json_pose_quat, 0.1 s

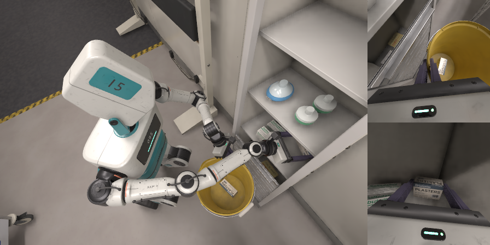R 778 178 722, 87 39 -29, 41 -91 0, 98. L 502 85 568, 51 -23 -83, -19 -97 15, 9. Camera 479 -263 1549, -27 46 -85, 95 27 -16
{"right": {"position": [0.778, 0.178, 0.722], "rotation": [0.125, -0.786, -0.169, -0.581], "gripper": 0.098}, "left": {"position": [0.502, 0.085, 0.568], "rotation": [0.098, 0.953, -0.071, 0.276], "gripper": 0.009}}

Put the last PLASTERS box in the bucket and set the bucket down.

{"right": {"position": [0.774, 0.177, 0.730], "rotation": [0.125, -0.786, -0.168, -0.582], "gripper": 0.097}, "left": {"position": [0.502, 0.085, 0.569], "rotation": [0.106, 0.953, -0.068, 0.277], "gripper": 0.000}}
